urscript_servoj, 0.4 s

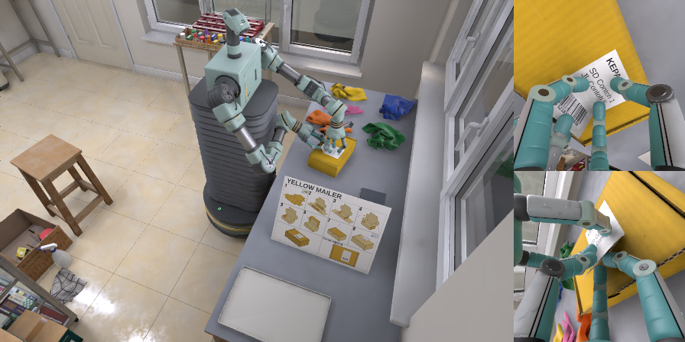R joints 38 15 -79 119 18 -120 -58, 495 -5 849, 90 2 -44, -44 11 -89, 9, tips 0 -12 147, 10 7 147, -10 7 147. L joints 60 2 -57 76 95 -132 -89, 552 -19 842, 9 -3 -100, 97 -24 10, 31, tips 0 24 146, 20 -12 146, -21 -12 146. Torso joints 351. Base. Camera 650 -1278 2036, -26 61 -75, 93 36 -3
servoj([0.6581, 0.2601, -1.3801, 2.0768, 0.3158, -2.1025, -1.0099]) # right
rq_move(239) # right
set_thumb([0.000, -0.012, 0.147]) # right
set_index([0.010, 0.007, 0.147]) # right
set_middle([-0.010, 0.007, 0.147]) # right
servoj([1.0460, 0.0372, -0.9902, 1.3329, 1.6653, -2.3052, -1.5457]) # left
rq_move(199) # left
set_thumb([0.000, 0.024, 0.146]) # left
set_index([0.020, -0.012, 0.146]) # left
set_middle([-0.021, -0.012, 0.146]) # left
set_torso([0.351])
set_base([0.000, 0.000, 0.0000])

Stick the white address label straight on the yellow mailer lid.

servoj([0.6392, 0.2520, -1.3919, 2.0890, 0.2872, -2.1321, -1.0031]) # right
rq_move(222) # right
set_thumb([0.000, -0.017, 0.147]) # right
set_index([0.016, 0.008, 0.147]) # right
set_middle([-0.015, 0.009, 0.147]) # right
servoj([1.0388, 0.0383, -0.9876, 1.3320, 1.6548, -2.2968, -1.5550]) # left
rq_move(191) # left
set_index([0.025, -0.014, 0.148]) # left
set_middle([-0.022, -0.014, 0.147]) # left
